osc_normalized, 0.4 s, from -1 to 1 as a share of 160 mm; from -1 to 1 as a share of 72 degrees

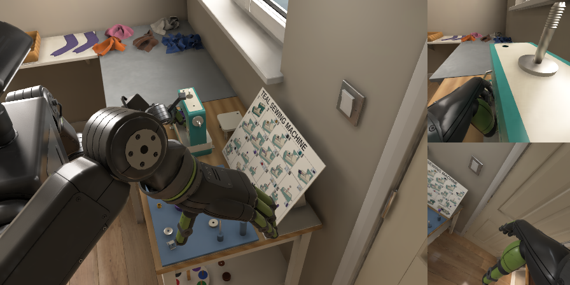R 360 -335 511, 0 0 -100, 100 0 0, 96, tips 15 -12 123, 21 106 124, 4 106 125, -13 107 122, -28 104 102. L 485 519 62, 59 11 -80, 14 -99 -3, 9, tips 18 -30 107, 18 -64 108, 7 -44 66, -10 -42 59, -21 -41 53. Base. Camera 261 -632 930, 22 73 -64, 96 -30 -1

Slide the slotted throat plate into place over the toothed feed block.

[-0.003, 0.001, 0.001, 0.000, 0.000, 0.000, -1.00, 0.000, 0.000, 0.000, 0.000, 0.000, 0.000, 0.000, 0.000, 0.000, 0.000, 0.000, 0.000, 0.000, 0.000, 0.000, -0.117, -0.002, 0.031, 0.000, 0.000, 0.000, 0.81, 0.000, 0.000, 0.000, 0.000, 0.000, 0.000, 0.000, -0.001, 0.031, 0.001, 0.011, 0.022, -0.001, 0.001, 0.012, 0.000, 0.000, 0.000]
